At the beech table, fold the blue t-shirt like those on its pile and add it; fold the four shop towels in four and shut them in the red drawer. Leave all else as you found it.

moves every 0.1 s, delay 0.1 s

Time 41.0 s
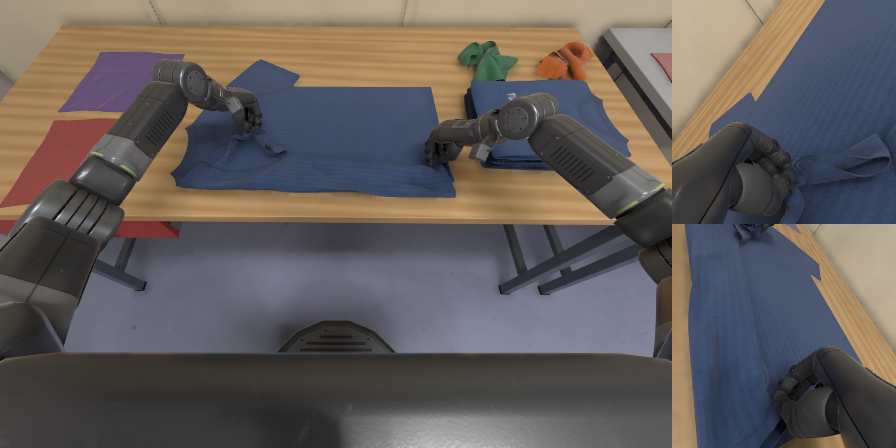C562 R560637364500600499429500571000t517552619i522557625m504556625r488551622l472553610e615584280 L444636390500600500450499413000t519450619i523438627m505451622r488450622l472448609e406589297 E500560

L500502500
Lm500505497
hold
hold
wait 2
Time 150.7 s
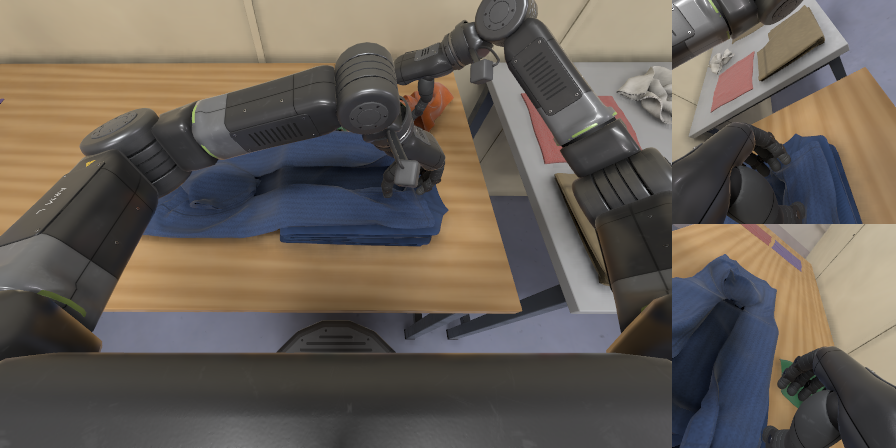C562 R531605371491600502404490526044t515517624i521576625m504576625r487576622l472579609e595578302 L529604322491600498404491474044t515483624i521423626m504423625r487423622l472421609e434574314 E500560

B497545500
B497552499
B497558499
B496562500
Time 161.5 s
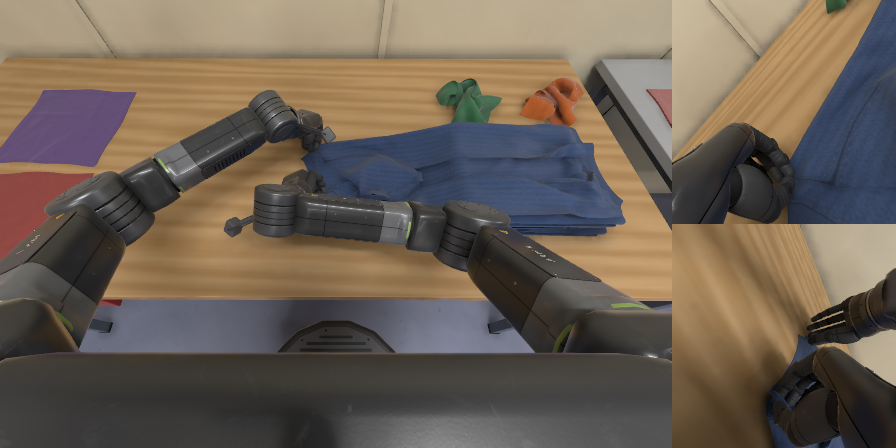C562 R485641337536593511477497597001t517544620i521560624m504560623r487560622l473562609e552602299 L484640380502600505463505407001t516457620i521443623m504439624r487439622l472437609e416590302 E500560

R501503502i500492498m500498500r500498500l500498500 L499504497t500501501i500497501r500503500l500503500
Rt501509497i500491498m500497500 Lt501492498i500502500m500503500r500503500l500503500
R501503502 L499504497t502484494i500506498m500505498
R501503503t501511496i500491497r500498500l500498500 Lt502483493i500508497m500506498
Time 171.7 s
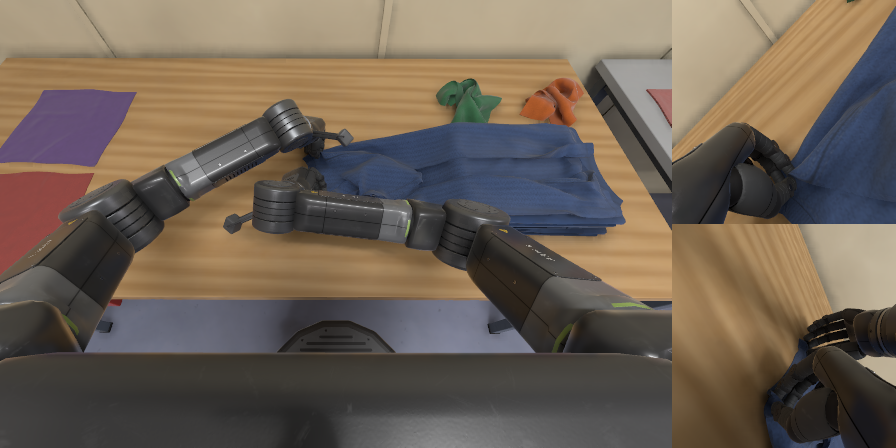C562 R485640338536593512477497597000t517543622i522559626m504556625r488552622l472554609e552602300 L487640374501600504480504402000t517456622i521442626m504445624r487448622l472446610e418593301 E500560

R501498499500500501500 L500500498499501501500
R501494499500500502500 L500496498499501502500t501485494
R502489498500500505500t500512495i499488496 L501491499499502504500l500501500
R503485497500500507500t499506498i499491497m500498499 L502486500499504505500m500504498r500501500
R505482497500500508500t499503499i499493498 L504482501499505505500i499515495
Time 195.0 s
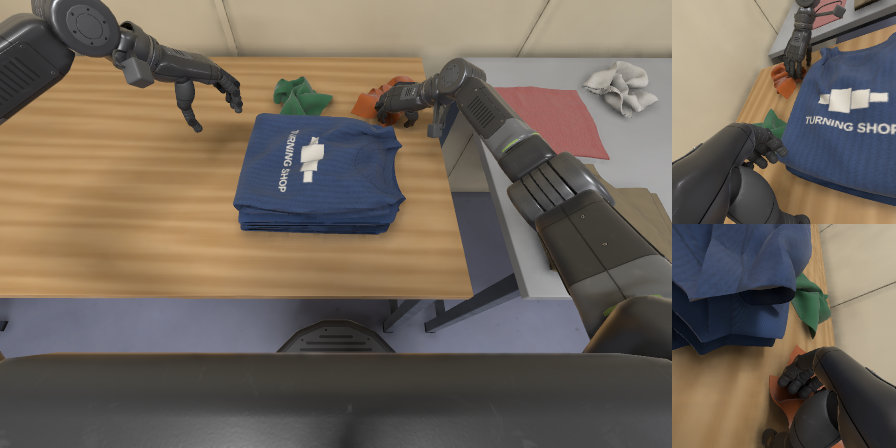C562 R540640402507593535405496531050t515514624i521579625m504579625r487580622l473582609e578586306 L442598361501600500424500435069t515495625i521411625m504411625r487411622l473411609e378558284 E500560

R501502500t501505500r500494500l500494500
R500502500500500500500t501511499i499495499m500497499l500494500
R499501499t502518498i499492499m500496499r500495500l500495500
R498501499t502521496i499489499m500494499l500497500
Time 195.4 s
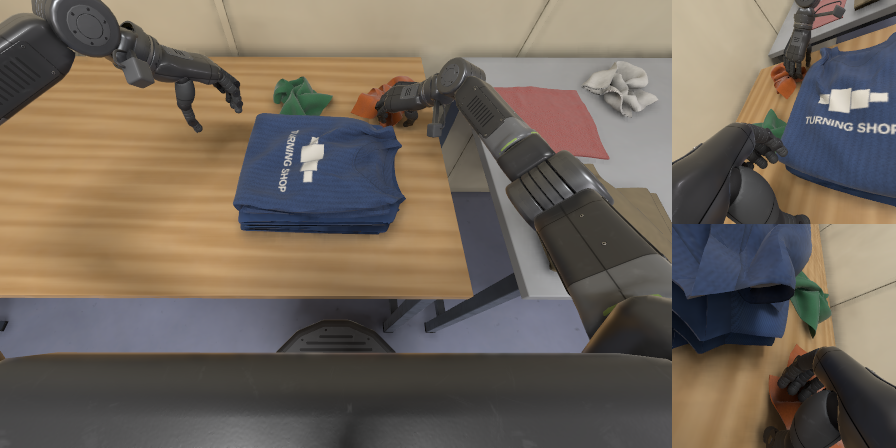C562 R540640403508593535405496531042t514519624i521576625m504577625r487574622l473576609e577585307 L442598361501600500424500435069t515495625i521411625m504411625r487411622l473411609e378559284 E500560

R498501499t502517496i500490499m500494499r500496500l500496500
R499501499t501511497i500491498m500493499r500495500l500495500
R500501499i500493499m500494500r500494500l500494500
R500501500t500503500i500494499m500495500r500494500l500495500
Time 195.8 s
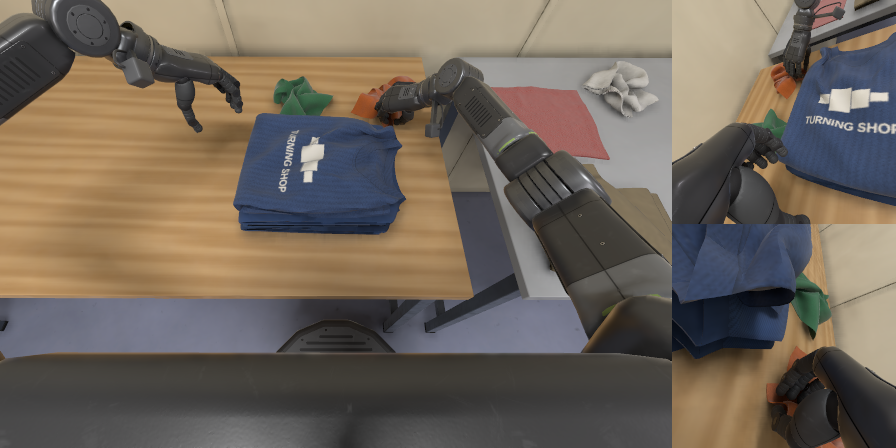C562 R539640403507593535405496531012t517540620i520565623m504569624r487569622l473571609e577585307 L442598361501600499424500435069t515495625i521411625m504411625r487411622l473411609e378558284 E500560

R500501500t500502500m500496500l500496500
R500501500t500503500i500495500m500496500r500496500l500496500
Rr500497500l500496500
R501501500t500504500i500496500m500497500r500497500l500496500
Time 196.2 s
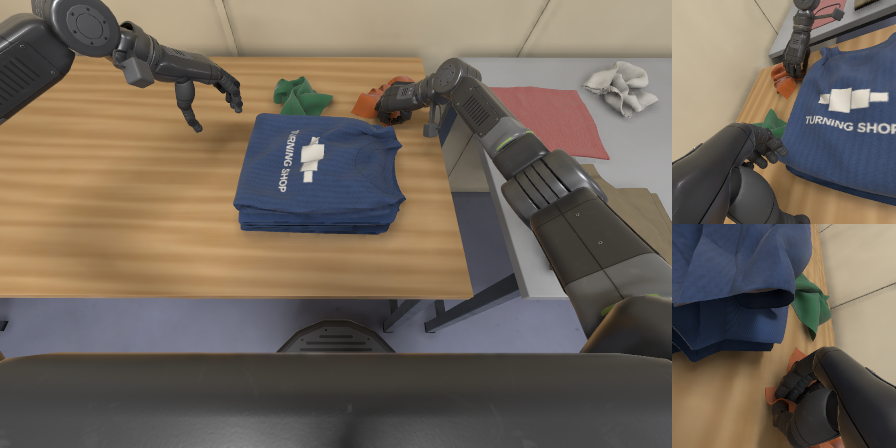C562 R538640403507593536405495531004t517543620i520560623m504563624r487564622l472566609e576585307 L442598361501600500424500435069t515495625i521411625m504411625r487411622l473411609e378558284 E500560

R501502500t500504499i500496499m500497499r500496500l500497500
R501502500t500505499i500495499m500497499l500497500
R500502500t500506498i500495499m500497500r500497499l500497500
R500501500
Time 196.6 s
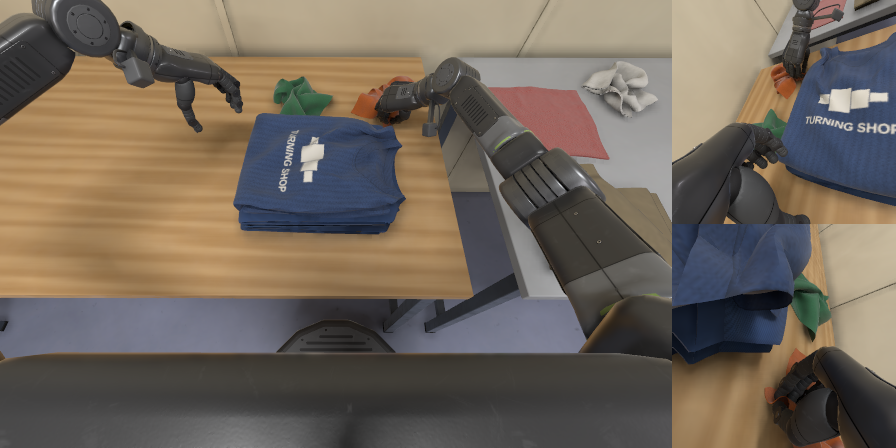C562 R537640404507593536405495531000t516544620i520558623m504560623r487559622l472561609e575585308 L442598361501600500424500435069t515495625i521411625m504411625r487411622l473411609e378559284 E500560

R500501500t501507498i500494499m500497500r500498500l500498500
R499502500t501508497r500498500l500498500
Ri500493498m500497499r500498500
R499501499t501509497r500498500l500498500
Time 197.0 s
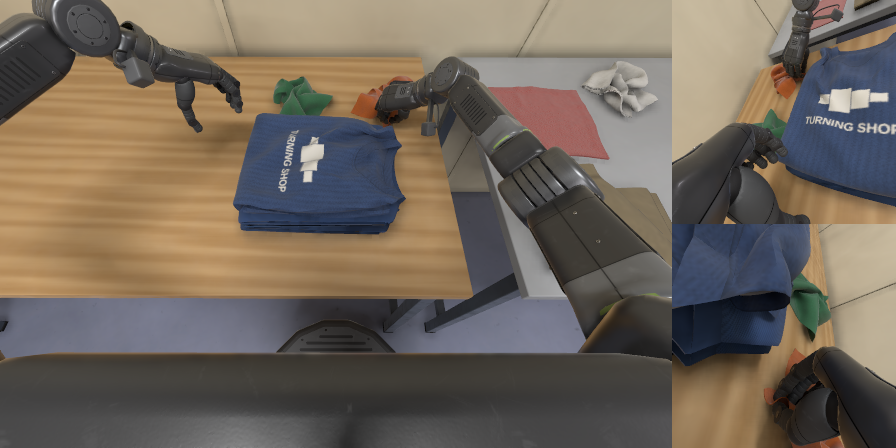C562 R537640404507593536405495531000t516543621i520557624m504557623r487557622l472559609e574585308 L442598361501600500424500435069t515495625i521411625m504411625r487411622l473411609e378559284 E500560

R498501499r500498500
Rt501510496
R498501499i500493498m501499500l500499500
Rr500499500
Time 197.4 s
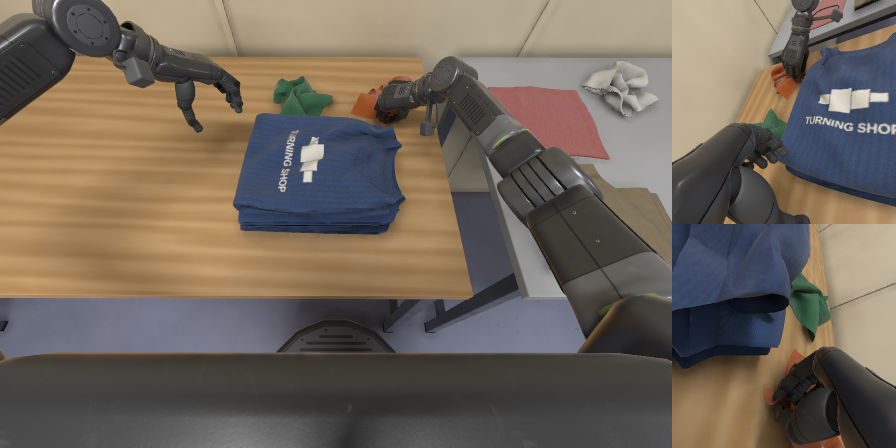C562 R536640404507593536405495531000t515544621i521556624m504556623r487555622l472557609e574585308 L442598361501600499424500435069t515495625i521411625m504411625r487411622l473411609e378559284 E500560

R500502499t502510496
Rm500498500l500499500
Rt502511496r500499500
Ri499493498
hold
Rr500499500l501499500
Rt502512495i500492497m500498499
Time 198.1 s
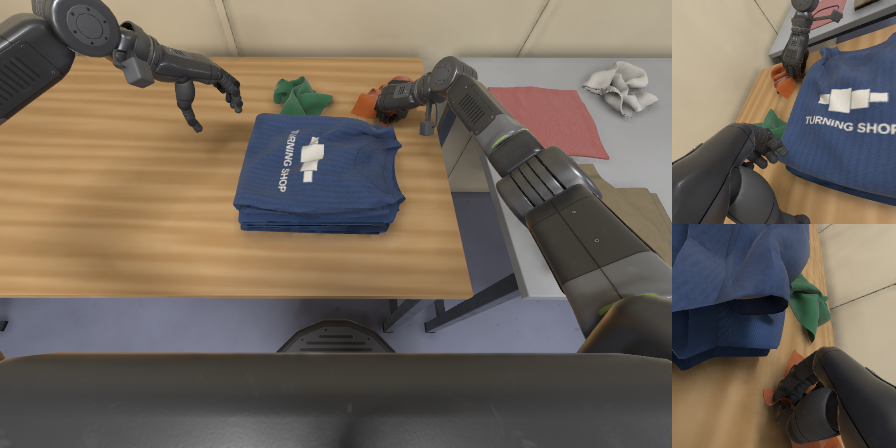C562 R536640404507593536405495531000t515543622i521555624m504555624r487553622l472555609e574585308 L442598361501600500424500435069t515495625i521411625m504411625r487411622l473411609e378559284 E500560

R500500499
R500497499
R501493499
R501488500
R501483501t501506498i499495499m500499500
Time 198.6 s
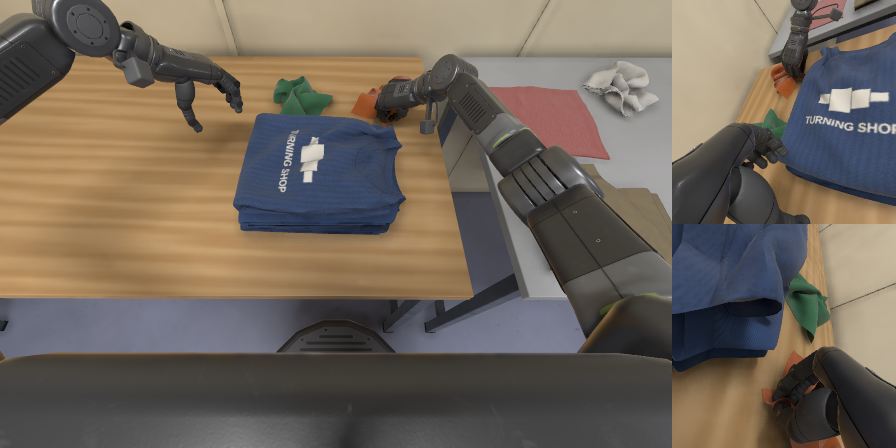C562 R536638404507593535405496531000t515544622i522555624m504555624r487553622l473555609e574584308 L442598361501600499424500435069t515495625i521411625m504411625r487411622l473411609e378558283 E500560

R500480501t501501500i499498500m500501501
R500476502500501501500r500499500l500499500 L501499499
R500471503501502502500t501502500i499497499m500499500
R501467505502504504500m500499500 L501499498
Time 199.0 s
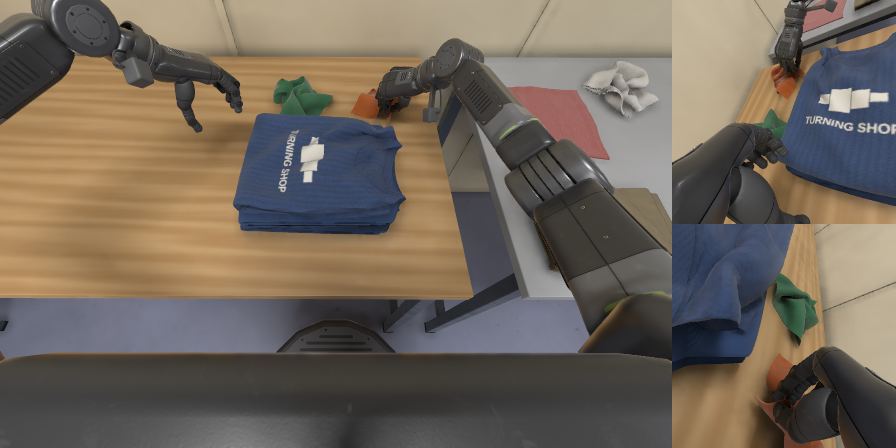C562 R536632405507593535405495531000t515543622i521556625m504555624r487553622l473555609e576582309 L442598361501600500424500435069t515495625i521411625m504411625r487411622l473411609e378558284 E500560

R500464505502506506500t501503499 L500499497
R499461506503506508500i500496499r500499500l500499500 L499498496
R498459506503506508500 L499498495
R498458505504507508500 L499498495
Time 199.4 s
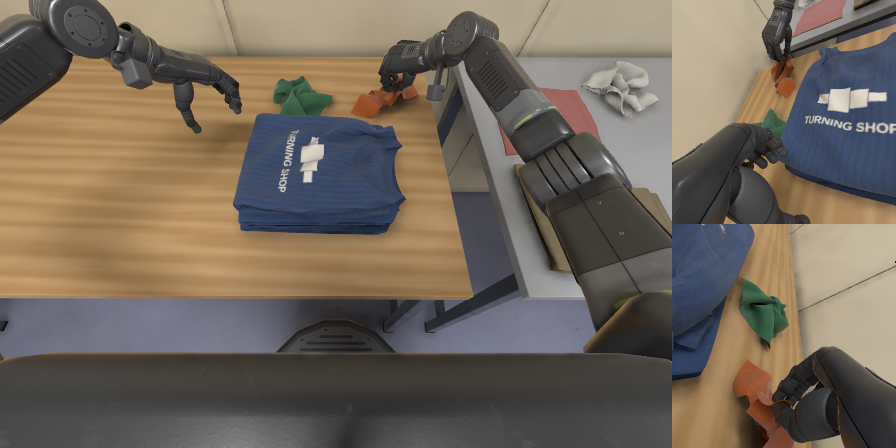C562 R535616408502592538409486538000t514543622i521555625m504555625r487552622l473553609e579579309 L441598360501600500424500435069t515495625i521411625m504411625r487411622l473411609e377558283 E500560

R498458502504507509500t501504499e511492499 L499498495
R499459500504508510500e513494498 L499498495
R499458499503508512500e513495497 L500497495
R500459498503509513500 L500498495
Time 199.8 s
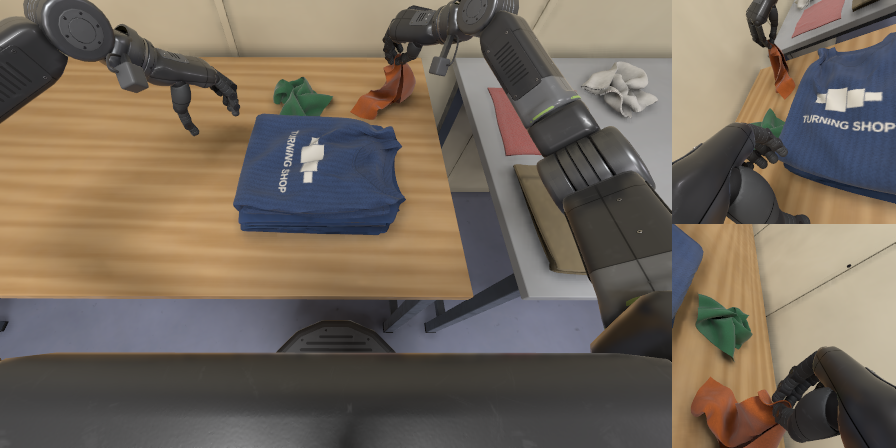C562 R534599409494590543416472547000t514543623i521555625m504555625r487551622l473553609e584576308 L441598358501600500424500435069t515495625i521411625m504411625r487411622l473411609e376558282 E500560

R500458498504509513500m500499500 L499497496
R499458498504509513500 L499497495
R498459498504509513500 L500497495500501500500
R499458498504509513500 L500498495
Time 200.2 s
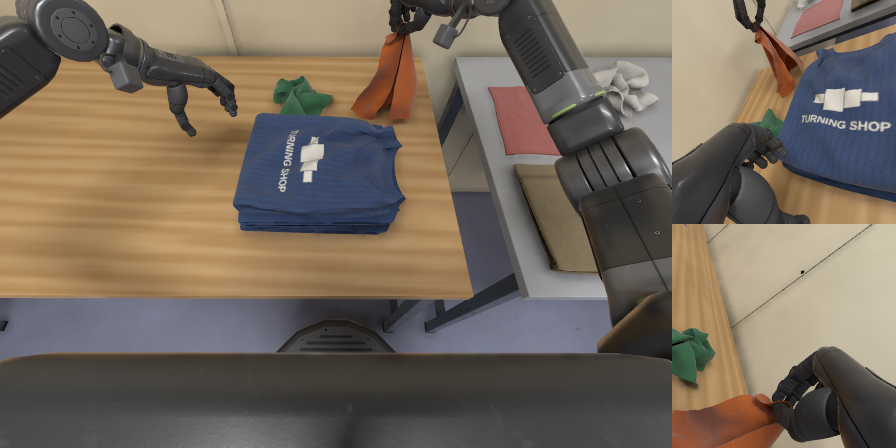C562 R533582409484586549429456555000t514543623i521555625m504555625r487551622l473553609e588575307 L440597357501600500424500435069t515495625i521411625m504411625r487411622l473411609e375558280 E500560

R500459497504509513500r500499500 L499498496
R499458497503509513500 L499498495
R499458498503508513500 L499497495
R499458498502507514500 L499498495
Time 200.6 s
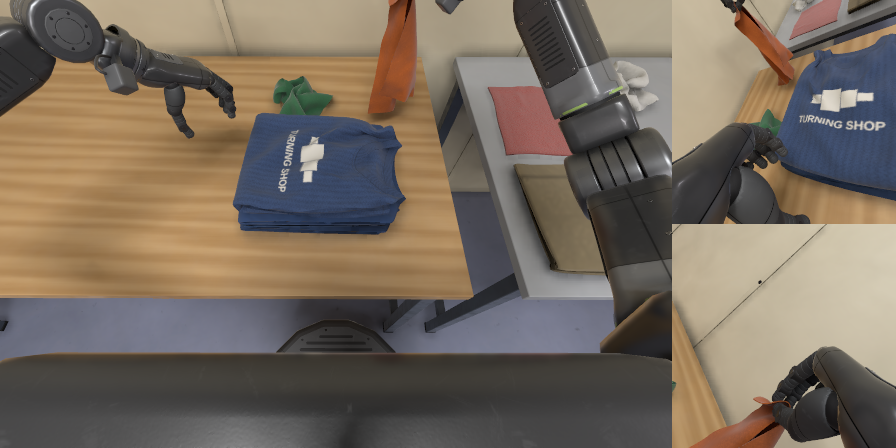C562 R532566409475580555446442560000t514543623i521555625m504555625r487550622l473553609e590574306 L440597355501600500424500435069t515495625i521411625m504411625r487411622l473411609e375558279 E500560

R499458498499506515500 L499498495
R499458498496505515500 L500498495
R499458498496505514500 L500497495
R499459498496505514500 L499497496
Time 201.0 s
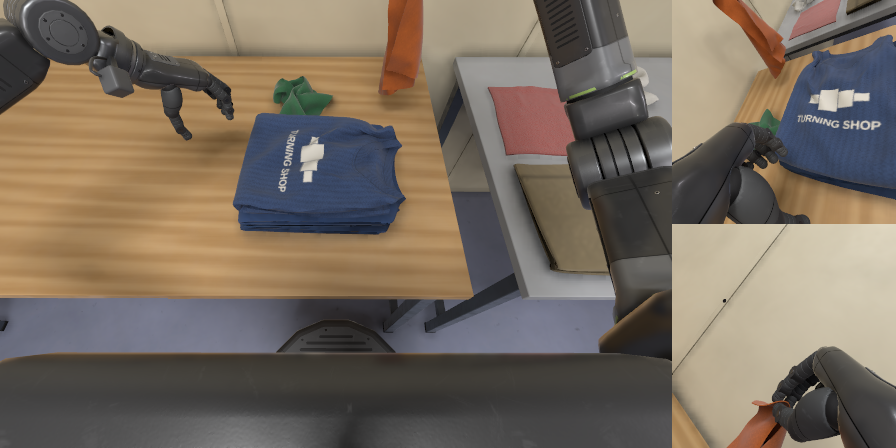C562 R531549409464575556464434566000t514543623i521555625m504555625r487550622l473553609e589571308 L439596354501600500424500435069t515495625i521411625m504411625r487411622l473411609e374557278 E500560

R499459498496505514500 L499497496
R499462498496504514500 L499498495
R500465498497504512500 L500498495
R500470497497503510500 L500498496
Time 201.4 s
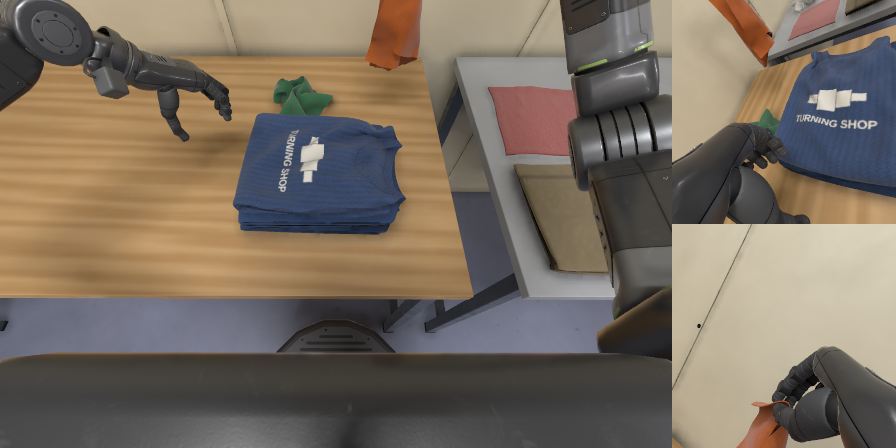C562 R530533408454570554481432571000t514543623i521555625m504555625r487550622l473553609e585566311 L438596352501600500424500435069t515495625i521411625m504411625r487411622l473411609e373557277 E500560

R500474497498503509500 L500498497
R501478498498503508500e498488503 L500498497
R500483498498502506500e498491502
R501487498499501504500 L501498498
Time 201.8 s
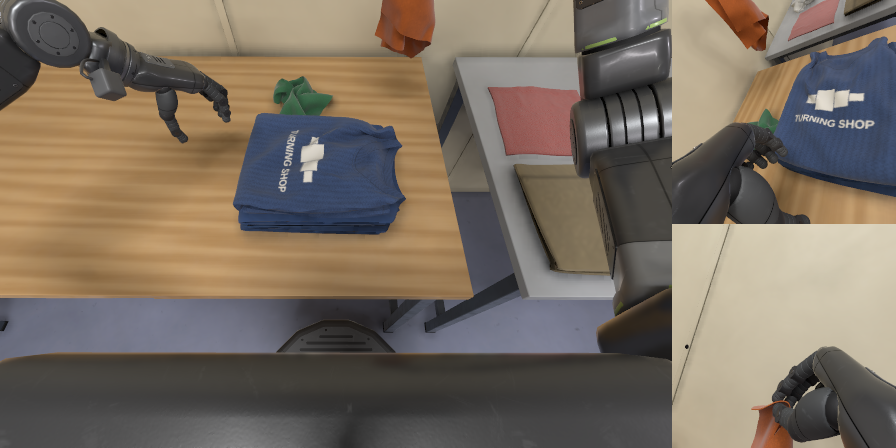C562 R529523408448566554492433574000t514543623i521555625m504555625r487550622l473553609e584562313 L438595351501600500424500435069t515495625i521411625m504411625r487411622l473411609e373557276 E500560

R501492499500501503500
R501494499500501502500
hold
hold
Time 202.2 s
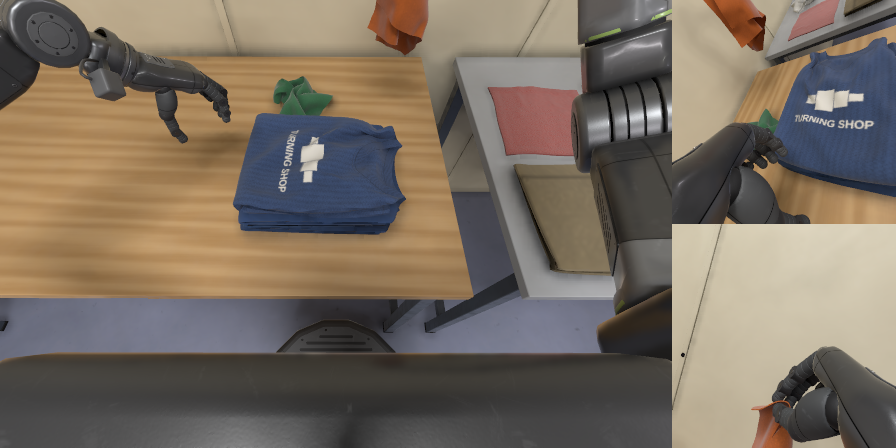C562 R529521408446565554496434575000t514543623i521555625m504555625r487550622l473553609e583560313 L438595351501600499424500435069t515495625i521411625m504411625r487411622l473411609e373557276 E500560

hold
E500498
E500482
E500456
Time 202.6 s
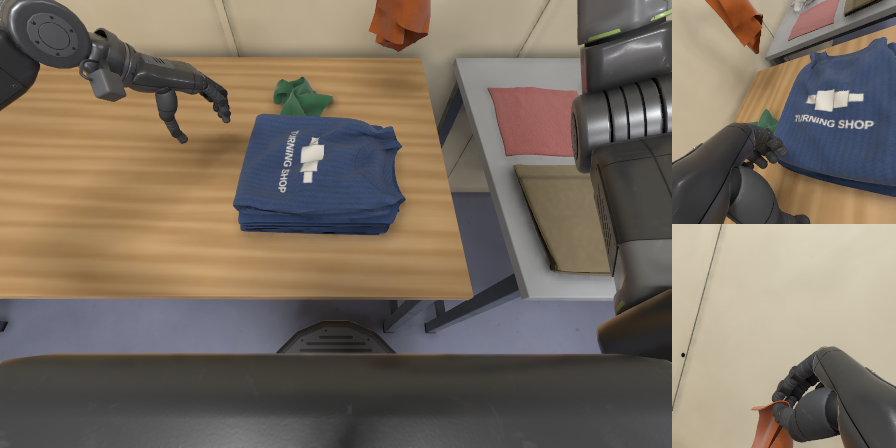C562 R529521408446565554496434575000t514543623i521555625m504555625r487550622l473553609e583560313 L438595351501600499424500435069t515495625i521411625m504411625r487411622l473411609e373557276 E500560

E500433
E500429
E500447
hold
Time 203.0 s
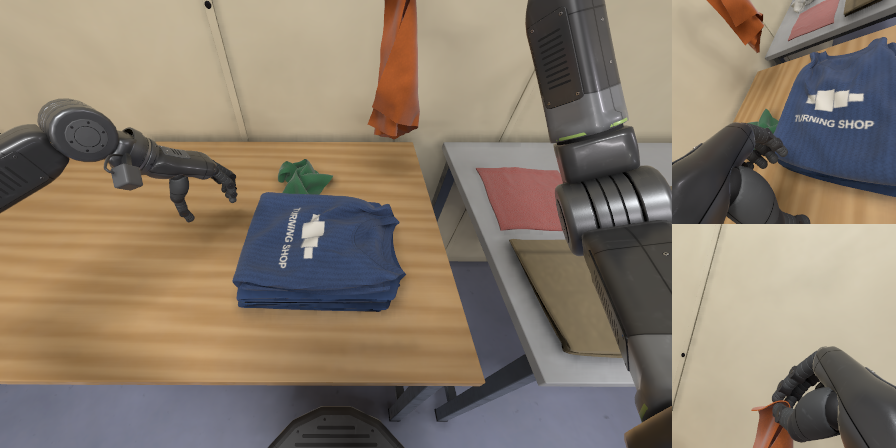C547 R529525404446565554496434575000t514543623i521555625m504555625r487550622l473553609e583564309 L438600347501600499424500435069t515495625i521411625m504411625r487411622l473411609e373561272 E500545

hold
hold
hold
hold
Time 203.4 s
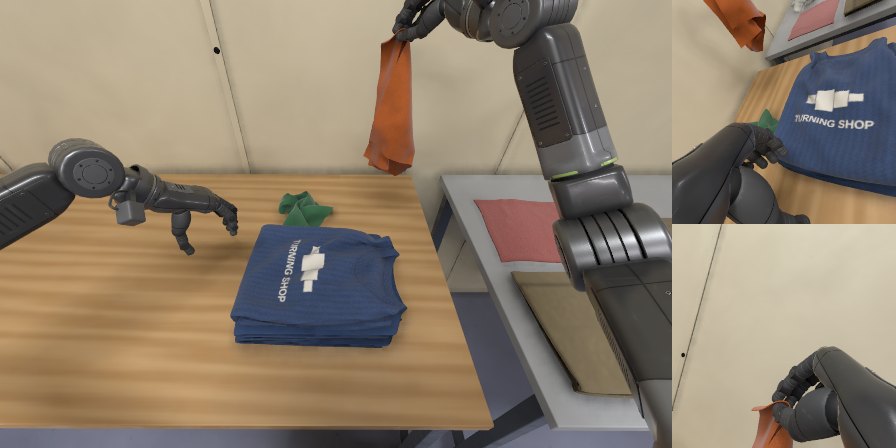C543 R529526403446565554496434575000t514543623i521555625m504555625r487550622l473553609e583566309 L438601347501600499424500435069t515495625i521411625m504411625r487411622l473411609e373563271 E500541

hold
hold
hold
hold
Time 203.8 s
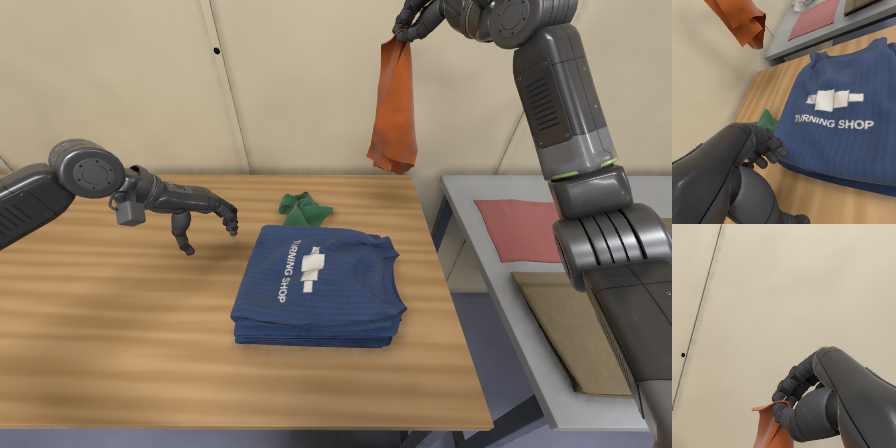C543 R529526403446565554496434575000t514543623i521555625m504555625r487550622l473553609e583566309 L438601347501600499424500435069t515495625i521411625m504411625r487411622l473411609e373563271 E500541

hold
B500501500
B500505500
B499510500
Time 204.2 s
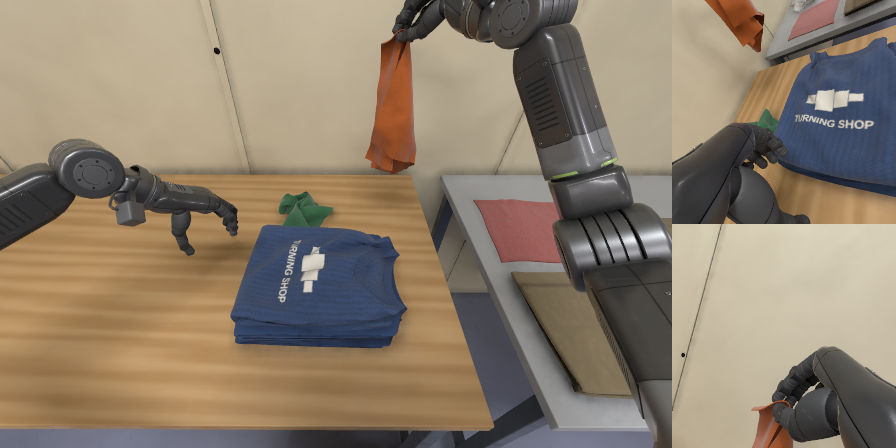C543 R529527403446565554496434575000t514543623i521555625m504555625r487550622l473553609e583566309 L438601347501600499424500435069t515495625i521411625m504411625r487411622l473411609e372563271 E500541

B499515500
B499519500
B499523500
B498527500
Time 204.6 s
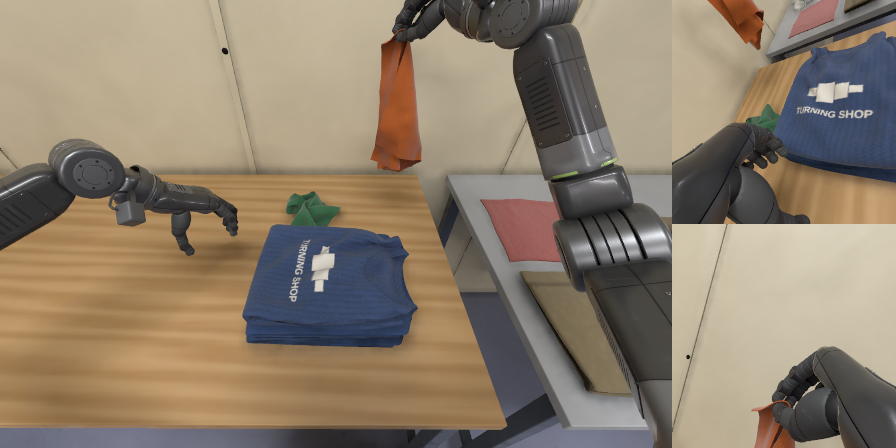C543 R529526403446565554496434575000t514543623i521555625m504555625r487550622l473553609e584566309 L438601347501600499424500435069t515495625i521411625m504411625r487411622l473411609e373563271 E500541

L500499499 B498532500
B498536500
B498539500
B498543500
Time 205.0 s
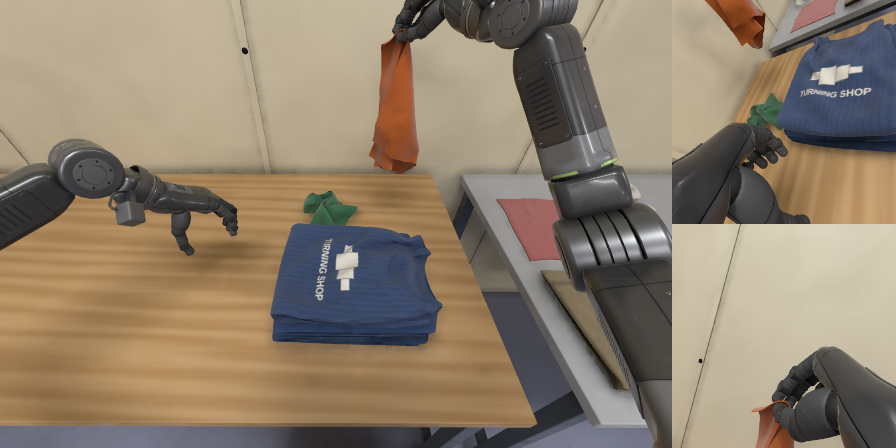C543 R529526403446565554496434575000t514543623i521555625m504555625r487550622l473553609e584566309 L438601347501600500424500435069t515495625i521411625m504411625r487411622l473411609e374563271 E500541

B497547500
B497550500
B497552500
B497555500
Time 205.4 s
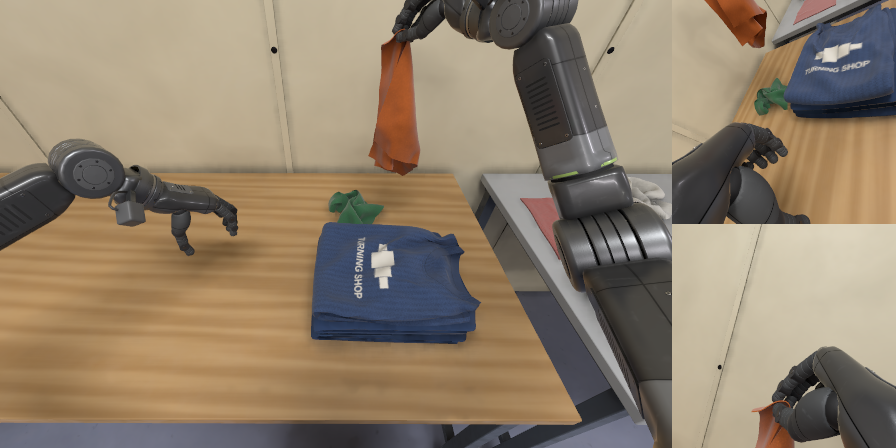C543 R529526403446565554496434575000t514543623i521555625m504555625r487550622l473553609e585566309 L438601347501600499424500435069t515495625i521411625m504411625r487411622l473411609e375563271 E500541

B497558500
B497561500
B496562499
B496564499
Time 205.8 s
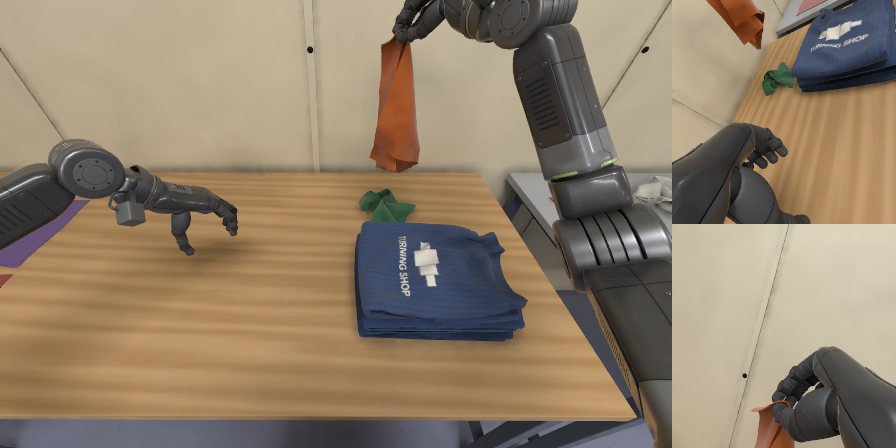C543 R529527403446565554496434575000t514543623i521555625m504555625r487550622l473553609e586566309 L438601347501600499424500435069t515495625i521411625m504411625r487411622l473411609e376563271 E500541

B496565500
B496567500
B496566500
B496567500
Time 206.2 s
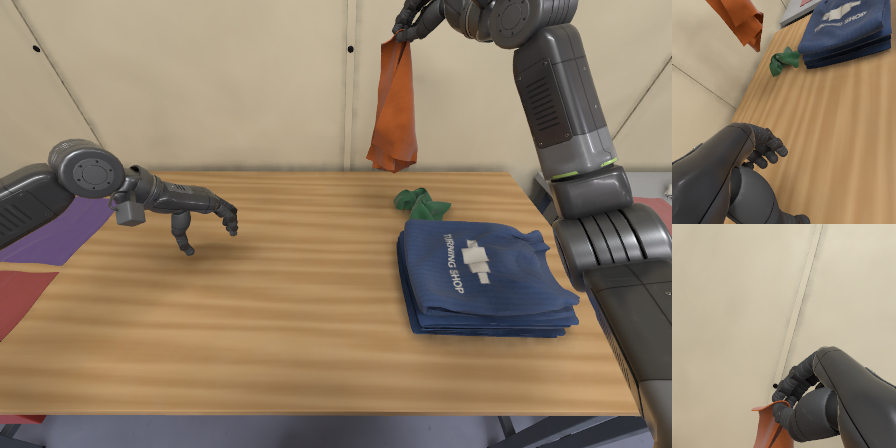C543 R529526403446565554496434575000t514543623i521555625m504555625r487550622l473553609e586566309 L438601347501600499424500435069t515495625i521411625m504411625r487411622l473411609e376563271 E500541

B496566500
B496568500
B496566500
B496566500
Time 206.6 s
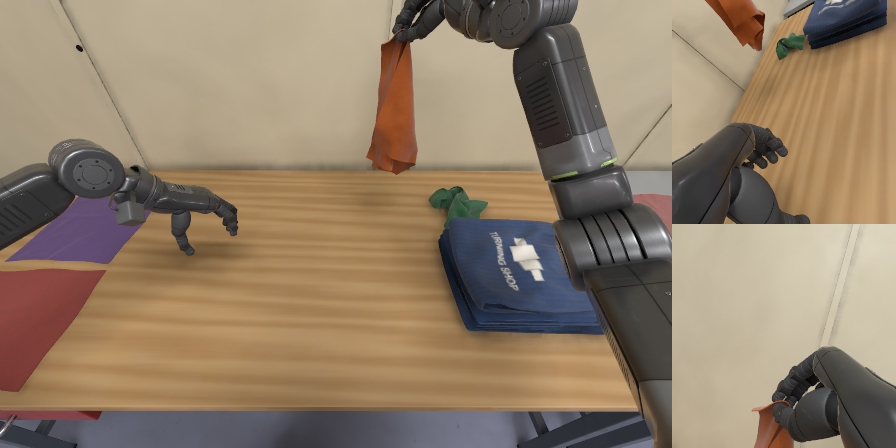C543 R529526403446565554496434575000t514543623i521555625m504555625r487550622l473553609e586566309 L438601347501600499424500435069t515495625i521411625m504411625r487411622l473411609e376563271 E500541

B497565500
B497563500
B496561500
B496559500
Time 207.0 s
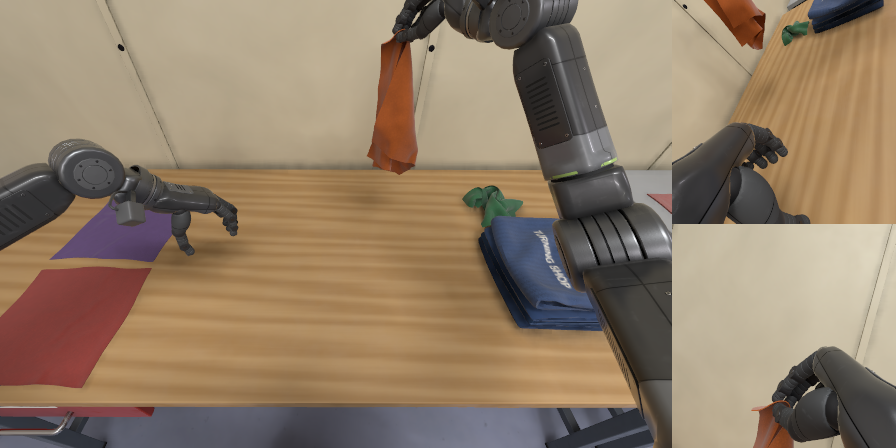C543 R529527403446565554496434575000t514543623i521555625m504555625r487550622l473553609e586566309 L438601347501600499424500435069t515495625i521411625m504411625r487411622l473411609e376563271 E500541

B497557500
B497553500
B497551500
B497549500
